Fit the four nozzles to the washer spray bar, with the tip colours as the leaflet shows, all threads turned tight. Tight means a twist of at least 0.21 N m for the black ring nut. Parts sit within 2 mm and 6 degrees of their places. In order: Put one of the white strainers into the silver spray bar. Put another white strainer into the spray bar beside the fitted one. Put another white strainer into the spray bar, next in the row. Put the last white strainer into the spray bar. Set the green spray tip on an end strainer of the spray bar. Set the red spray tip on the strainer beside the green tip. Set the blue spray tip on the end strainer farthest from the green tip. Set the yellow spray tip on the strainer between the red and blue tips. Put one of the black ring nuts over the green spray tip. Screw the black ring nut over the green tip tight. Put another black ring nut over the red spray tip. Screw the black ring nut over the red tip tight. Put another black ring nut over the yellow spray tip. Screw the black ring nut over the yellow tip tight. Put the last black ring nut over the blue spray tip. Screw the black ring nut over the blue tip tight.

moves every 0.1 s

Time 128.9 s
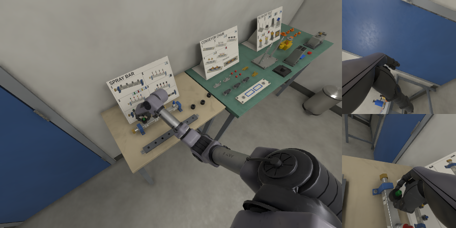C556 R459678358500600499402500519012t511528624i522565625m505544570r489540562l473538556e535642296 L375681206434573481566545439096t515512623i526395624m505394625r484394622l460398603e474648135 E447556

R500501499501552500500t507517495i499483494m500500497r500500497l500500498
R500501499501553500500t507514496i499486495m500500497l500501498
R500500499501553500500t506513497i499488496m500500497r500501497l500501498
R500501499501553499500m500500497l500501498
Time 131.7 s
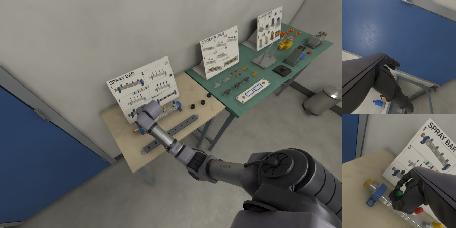C556 R459679357501600500426501567017t513524624i522568625m505544565r488542558l472539552e531646284 L375681206434573482566545439096t515512623i526395624m505394625r484394622l460398603e474648135 E447556

R499499501500446500500
R498499501499445500500
R498499501499446501500m500500501r500500501l500500501
R499499501499446501500i500501500m500500504r500499503l500499503
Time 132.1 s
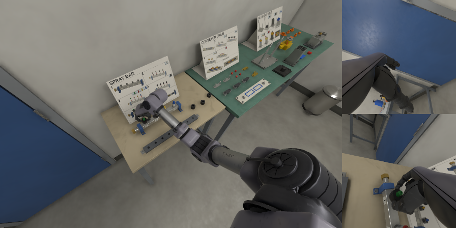C556 R458679357501600500400501495018t514523624i522568625m505544566r488541558l473539553e533639300 L375681206434572482566545439096t515512623i526395624m505394625r484394622l460398603e474648135 E447556

R499499501499445500500
R499499501499447500500t501500500m500500504r500499504l500499503
R499499500499455501500m500500504r500500504l500499503
R499499499499464500500i500501500m500500504r500500504l500500503
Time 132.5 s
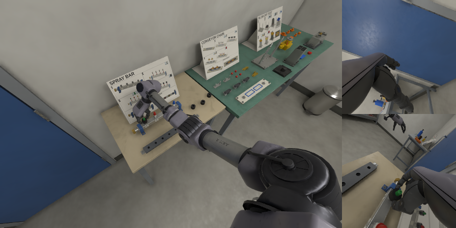C556 R457684357500600500429500429018t514523624i522569625m505544571r489540563l473538557e517628311 L373686206433572482565545439096t515512623i526395624m505394625r484394622l460398603e472654135 E447556

R500499498499477500500l500500503
R500498498500490500500m500500502
R501500499r500500501
hold
